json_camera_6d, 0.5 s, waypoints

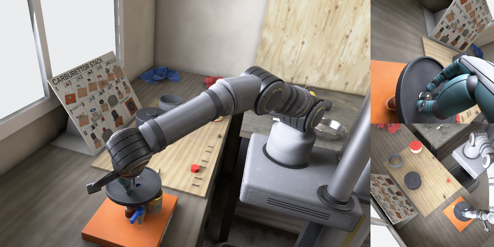R -139 153 643, 6 83 56, -42 -49 77, 10, tips 13 24 105, 13 56 105, 5 36 62. Base. Camera 1430, 9 -87 -49
{"arm": {"position": [-0.139, 0.153, 0.643], "rotation": [-0.907, 0.282, -0.314, -0.417, -0.486, 0.768], "gripper": 0.010, "thumb": [0.013, 0.024, 0.105], "index": [0.013, 0.056, 0.105], "middle": [0.005, 0.036, 0.062]}, "base": [0.000, 0.000, 0.000]}

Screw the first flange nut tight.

{"arm": {"position": [-0.138, 0.154, 0.644], "rotation": [-0.575, 0.506, -0.643, -0.818, -0.351, 0.455], "gripper": 0.010, "thumb": [0.013, 0.023, 0.105], "index": [0.012, 0.055, 0.105], "middle": [0.005, 0.037, 0.062]}, "base": [0.000, 0.000, 0.000]}
